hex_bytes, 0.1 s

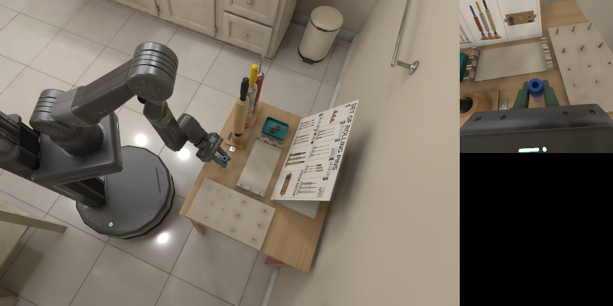R 23 1010 382, 65 67 -35, -47 0 -88, 24. Base. Camera 1092, 4 92 38, 100 -4 0

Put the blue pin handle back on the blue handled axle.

85E780719824808800FFF800800800
